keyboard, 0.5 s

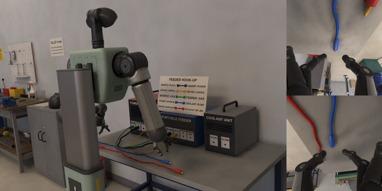R 83 607 1605, 35 91 -22, 65 -7 76, 42, tips 0 -31 145, 23 103 129, 0 29 147, -23 102 129. L -407 605 2084, -30 91 30, -71 0 -71, 41, tips 0 31 145, 23 -102 130, 0 -28 147, -23 -102 129. Base. Camera 680, -1 16 99, 100 7 0

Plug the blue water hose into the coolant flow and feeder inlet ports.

R> d1 f5 s1 e1 x1 L> a1 f5 q1
